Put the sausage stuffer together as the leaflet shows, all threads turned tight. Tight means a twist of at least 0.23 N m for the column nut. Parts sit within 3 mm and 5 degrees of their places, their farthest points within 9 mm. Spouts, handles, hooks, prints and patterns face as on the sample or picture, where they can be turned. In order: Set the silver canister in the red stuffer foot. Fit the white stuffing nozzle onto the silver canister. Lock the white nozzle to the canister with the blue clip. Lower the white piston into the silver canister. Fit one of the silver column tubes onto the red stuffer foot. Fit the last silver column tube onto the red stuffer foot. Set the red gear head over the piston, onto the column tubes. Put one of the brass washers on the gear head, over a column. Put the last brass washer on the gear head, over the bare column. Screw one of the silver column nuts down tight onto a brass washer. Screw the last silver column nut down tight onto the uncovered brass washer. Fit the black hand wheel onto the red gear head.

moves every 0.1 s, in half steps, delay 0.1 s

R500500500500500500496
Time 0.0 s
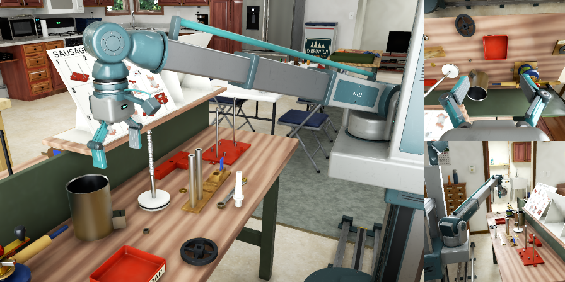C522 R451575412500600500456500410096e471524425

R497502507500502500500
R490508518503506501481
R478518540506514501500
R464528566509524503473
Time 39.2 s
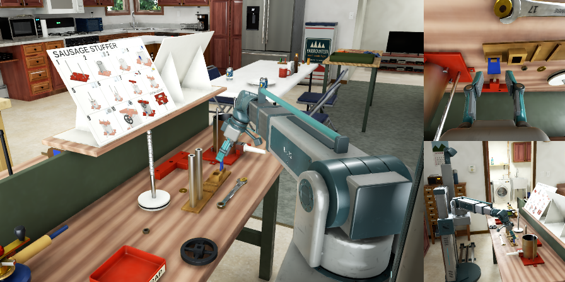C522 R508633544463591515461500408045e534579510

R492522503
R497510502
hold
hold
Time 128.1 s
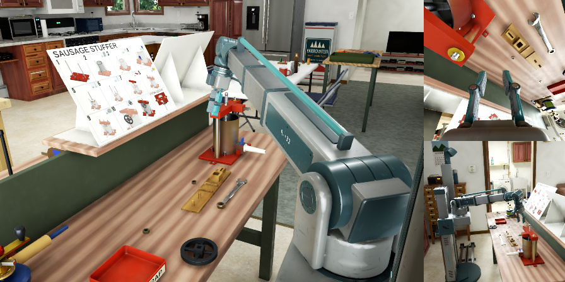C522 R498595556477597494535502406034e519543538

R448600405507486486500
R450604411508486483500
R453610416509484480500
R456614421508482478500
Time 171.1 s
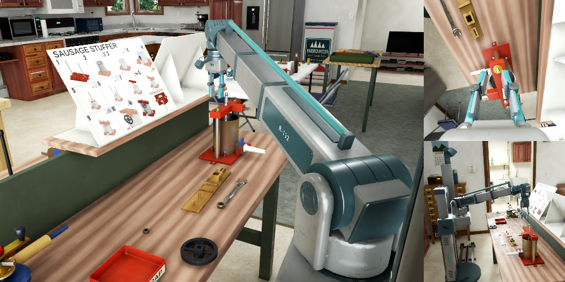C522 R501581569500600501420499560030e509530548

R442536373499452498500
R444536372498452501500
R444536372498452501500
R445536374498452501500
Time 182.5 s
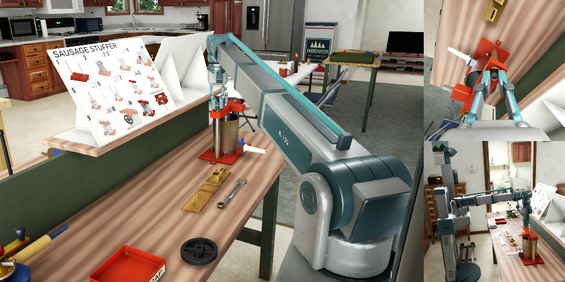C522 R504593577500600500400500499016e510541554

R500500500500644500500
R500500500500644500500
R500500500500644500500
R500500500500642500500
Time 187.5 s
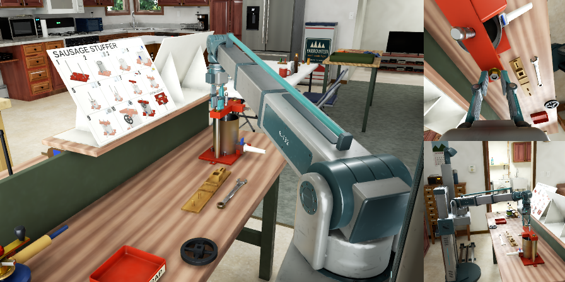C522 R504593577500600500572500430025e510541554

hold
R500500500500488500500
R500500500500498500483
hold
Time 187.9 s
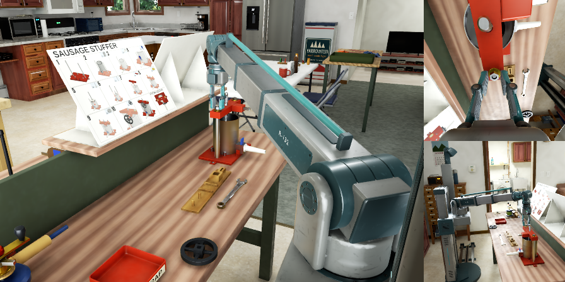C522 R504593577500600500586500450025e510541553

R500500500500500500500
hold
hold
hold
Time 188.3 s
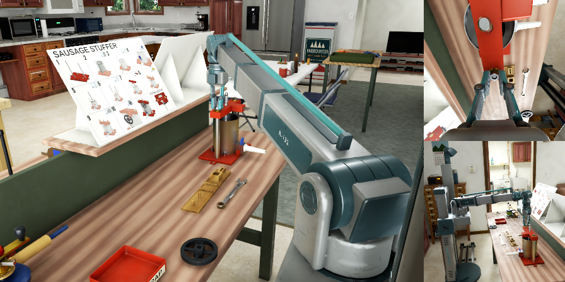C522 R504593577500600500586500450017e510541553

R500500500500524500500
R500500500500568500500
R500500500500608500500
R500500500500632500500
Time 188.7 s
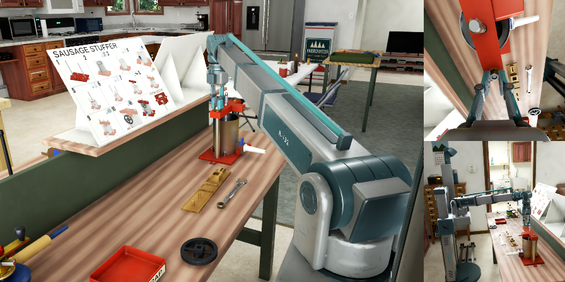C522 R504593577500600500575500434016e510541553

R500500500500640500500
R500500500500644500500
R500500500500646500500
R500500500500646500500
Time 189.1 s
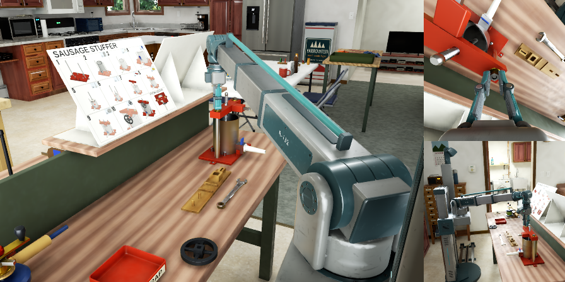C522 R504593577500600500508500400016e510541553

R500500500500646500500
R500500500500644500500
R500500500500644500500
R500500500500644500500
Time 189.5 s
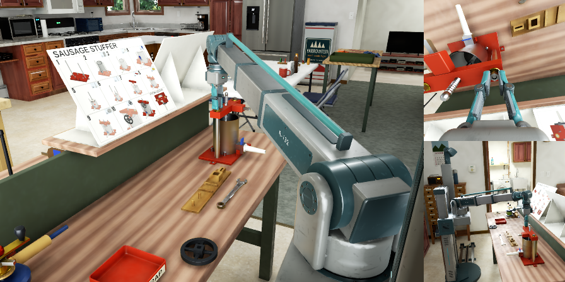C522 R504594577500600500433500426016e510541553

R500500500500646500500
R500500500500646500500
R500500500500646500500
R500500500500646500500
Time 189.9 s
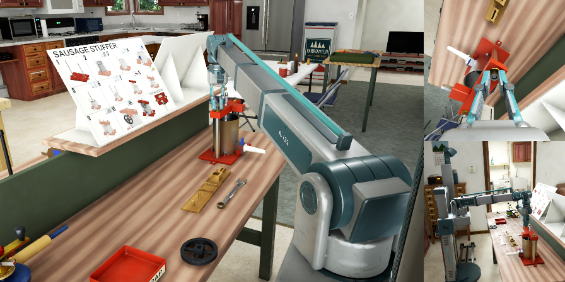C522 R504594577500600500400500497016e510541554

R500500500500644500500
R500500500500644500500
R500500500500644500500
R500500500500646500500
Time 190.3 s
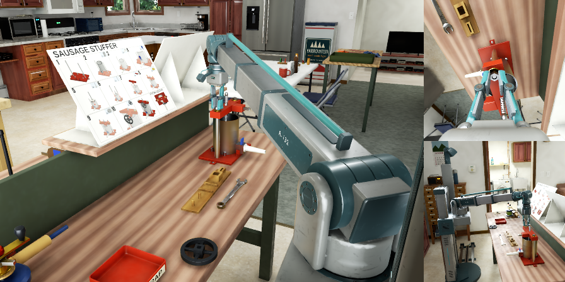C522 R504594577500600500428500570016e510541553

R500500500500646500500
R500500500500646500500
R500500500500644500500
R500500500500644500500
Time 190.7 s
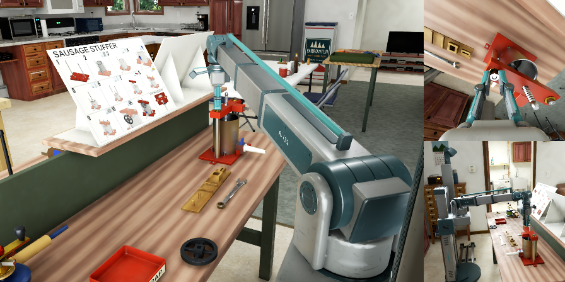C522 R504594577500600500501500600016e510542553

R500500500500644500500
R500500500500646500500
R500500500500622500500
R500500500500578500500
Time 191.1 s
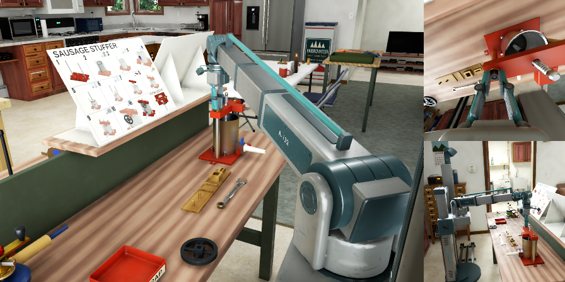C522 R504594577500600500573500569016e510542553

hold
R500500500500512500500
hold
hold
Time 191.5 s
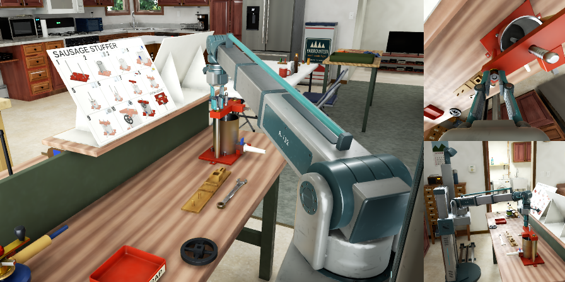C522 R504594577500600500587500549016e510542553

hold
R500500500500500500510
R500500500500500500509
hold
hold
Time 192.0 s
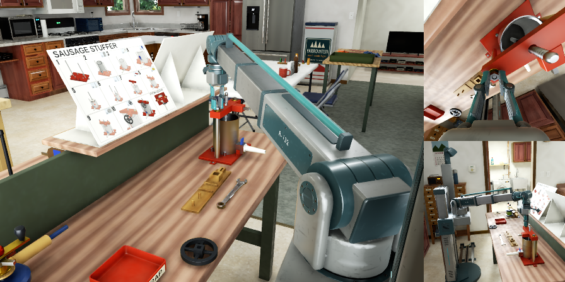C522 R504594577500600500587500549022e510542553

R500500500500492500500
R500500500500456500500
R500500500500412500500
R500500500500378500500
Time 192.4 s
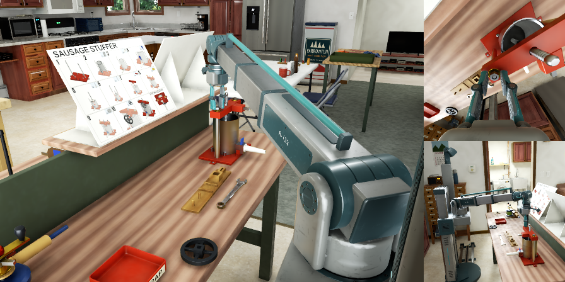C522 R504594577500600500581500558025e510542553

R500500500500362500500
R500500500500356500500
R500500500500356500500
R500500500500356500500
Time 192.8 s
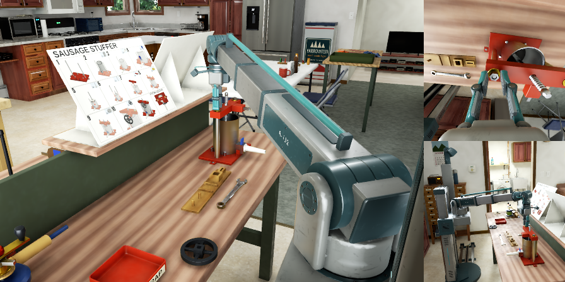C522 R504594577500600500519500598025e510542553

R500500500500356500500
R500500500500354500500
R500500500500354500500
R500500500500354500500
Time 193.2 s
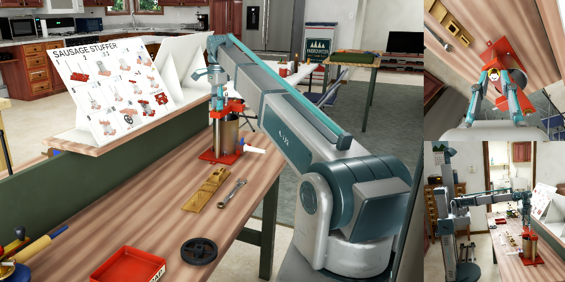C522 R504594577500600500443500582025e510542553

R500500500500356500500
R500500500500356500500
R500500500502356499500
R500500500502356499500
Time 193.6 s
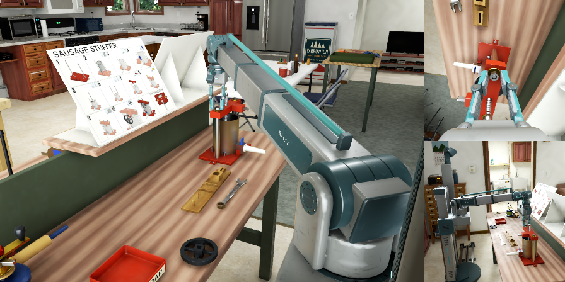C522 R504594577500600500401500516025e510542554

R500500500500354500500
R500500500500354500500
R500500500500354500500
R500500500500356500500
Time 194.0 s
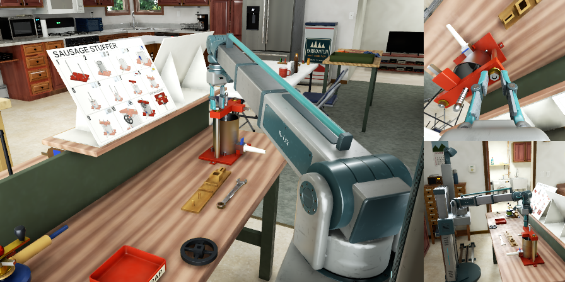C522 R504594577500600500421500439025e510542553

R500500500500356500500
R500500500500356500500
R500500500500356500500
R500500500502356499500
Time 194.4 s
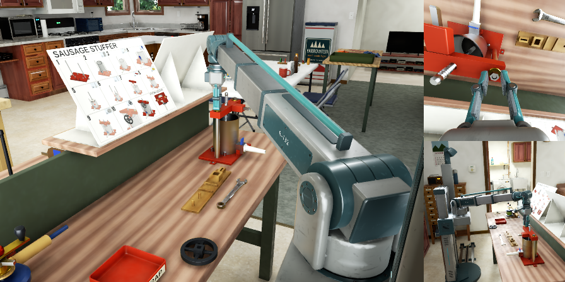C522 R504594577500600500489500401025e511542554

R500500500502356499500
R500500500502354499500
R500500500500362500500
R500500500500400500500
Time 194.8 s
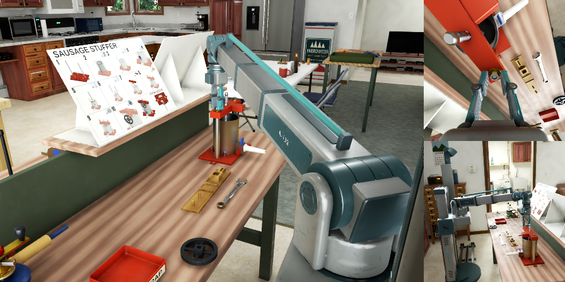C522 R504594577500600500564500423025e510542553

R500500500500444500500
R500500500500478500500
R500500500500494500483
hold
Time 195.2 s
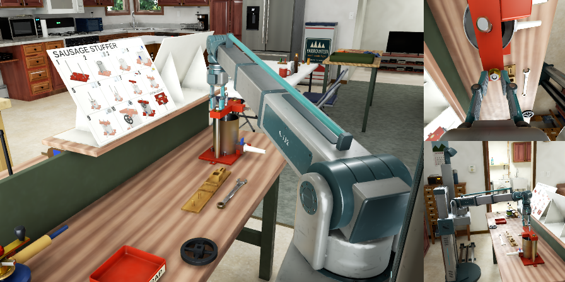C522 R504594577500600500586500449025e510542553

hold
hold
hold
hold
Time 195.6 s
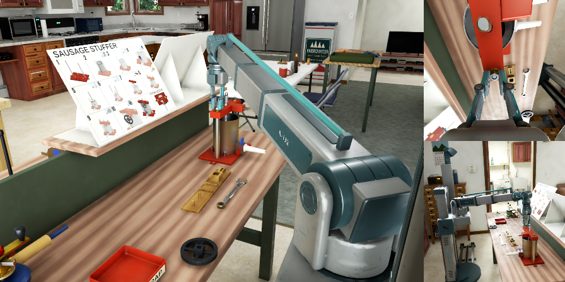C522 R504594577500600500586500449016e510542553

R500500500500508500500
R500500500500544500500
R500500500500588500500
R500500500500622500500
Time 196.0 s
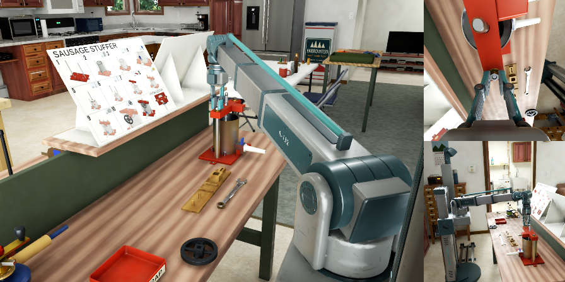C522 R504594577500600500580500439016e510542553

R500500500500638500500
R500500500500642500500
R500500500500644500500
R500500500500644500500
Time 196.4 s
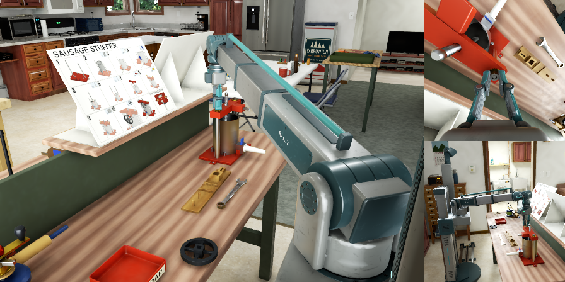C522 R504594577500600500517500401016e510542553

R500500500500646500500
R500500500500646500500
R500500500500646500500
R500500500500644500500
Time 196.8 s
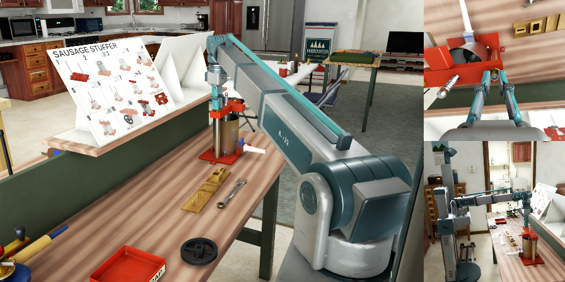C522 R504594577500600500440500420016e510542553

R500500500501644502500
R500500500501644502500
R500500500501644502500
R500500500500644500500
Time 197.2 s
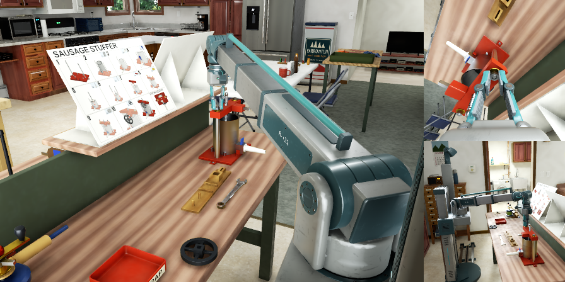C522 R504594577500600500401500487016e510542553

R500500500500644500500
R500500500500646500500
R500500500501646502500
R500500500500646500500
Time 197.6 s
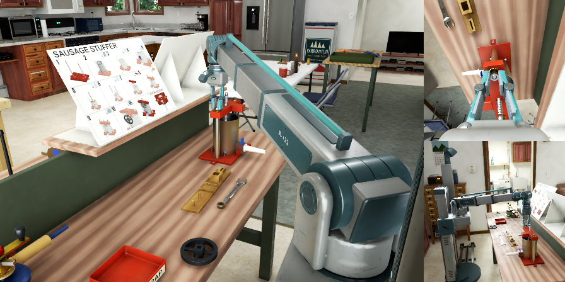C522 R504594577500600500422500562016e510542553

R500500500500644500500
R500500500500644500500
R500500500500644500500
R500500500500644500500
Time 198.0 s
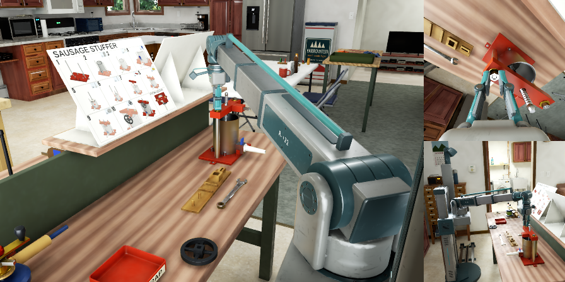C522 R504594577500600500491500600016e510542553

R500500500500646500500
R502500499500646500500
R502500499500638500500
R502500499500600500500
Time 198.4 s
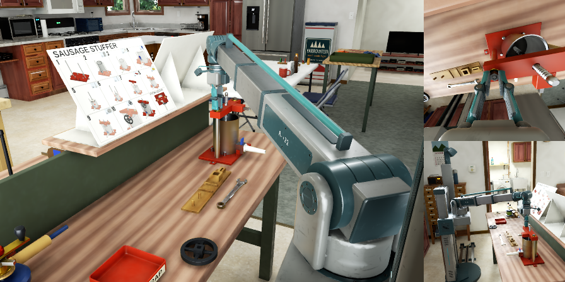C522 R504594577500600500566500575016e510542554

R500500500500556500500
hold
hold
hold
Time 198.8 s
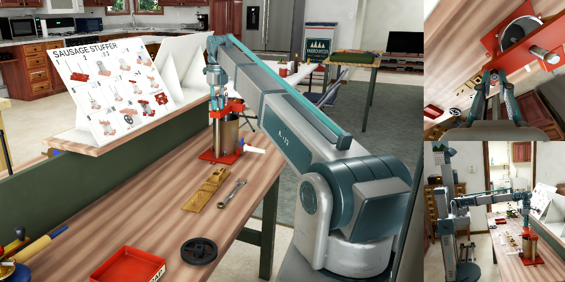C522 R504594577500600500587500549016e510542554

hold
R500500500500500500510
R500500500500500500509
hold
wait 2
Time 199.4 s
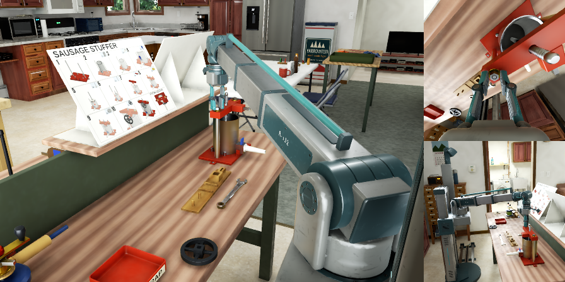C522 R504594577500600500587500549026e510542554

hold
R500500500500476500500
R500500500500434500500
R500500500500392500500
R500500500500368500500
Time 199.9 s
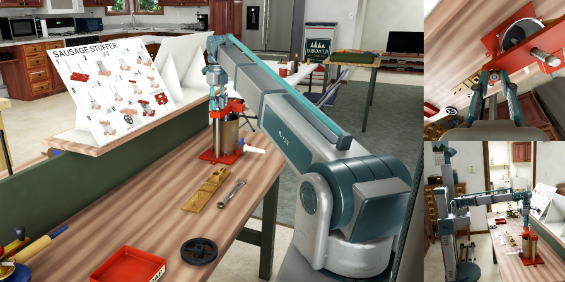C522 R504594577500600500581500559025e510542554

R500500500500358500500
R500500500500356500500
R500500500500356500500
R500500500500356500500
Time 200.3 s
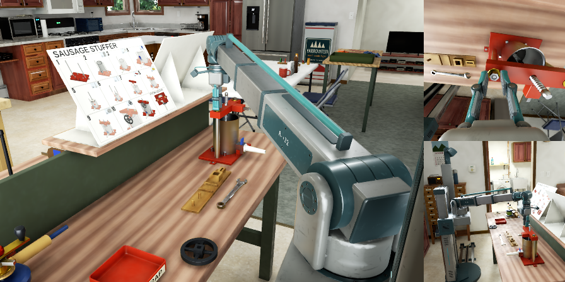C522 R504594577500600500519500598025e510542554

R500500500500356500500
R500500500500354500500
R500500500500354500500
R500500500500354500500
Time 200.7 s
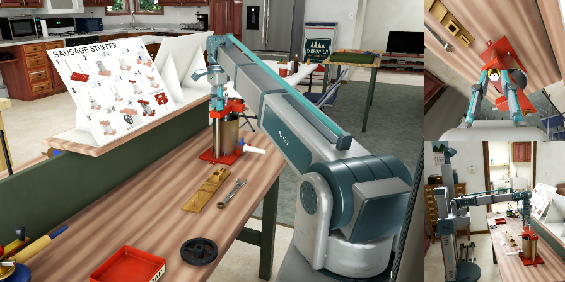C522 R504594577500600500443500582025e510542553

R500500500500356500500
R500500500500356500500
R500500500500356500500
R500500500500356500500
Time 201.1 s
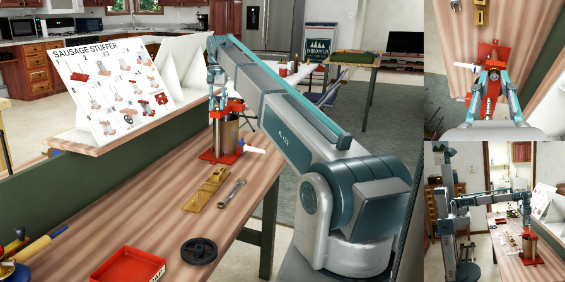C522 R504594577500600500401500515025e510542553

R500500500500356500500
R500500500500354500500
R500500500500354500500
R500500500500354500500
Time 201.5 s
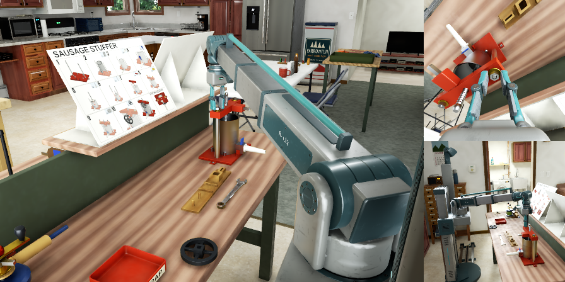C522 R504594577500600500421500439025e510542553

R500500500500356500500
R500500500500356500500
R500500500500356500500
R500500500502356499500
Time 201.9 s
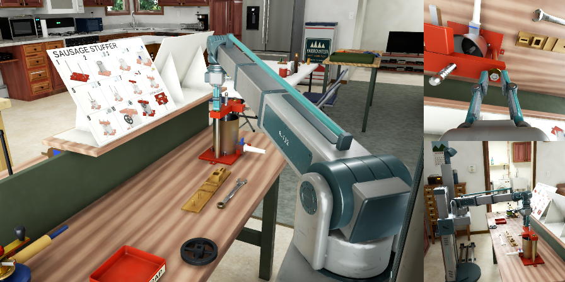C522 R504594577500600500489500401025e510542554

R500500500502356499500
R500500500500354500500
R500500500500378500500
R500500500500422500500
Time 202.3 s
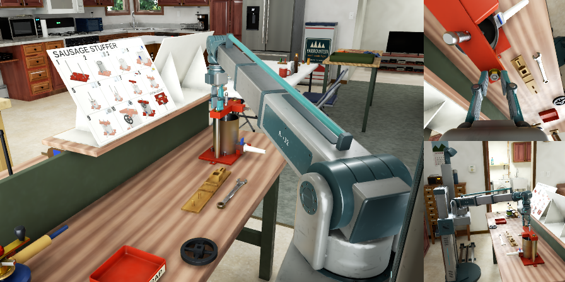C522 R504594577500600500564500423025e510542553

hold
R500500500500488500500
R500500500500496500483
hold
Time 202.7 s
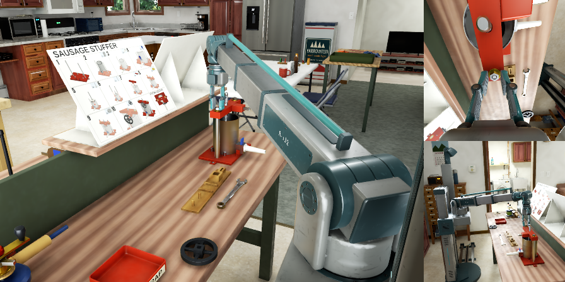C522 R504594577500600500586500449025e510542553

hold
hold
hold
hold
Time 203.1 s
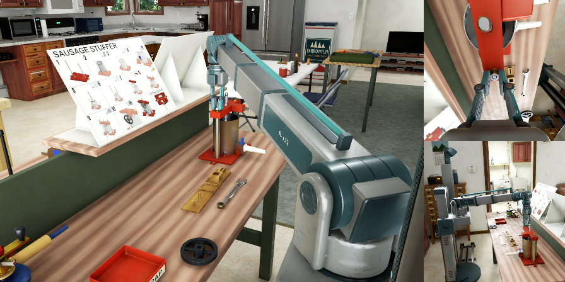C522 R504594577500600500586500450017e510542553

R500500500500526500500
R500500500500568500500
R500500500500608500500
R500500500500632500500
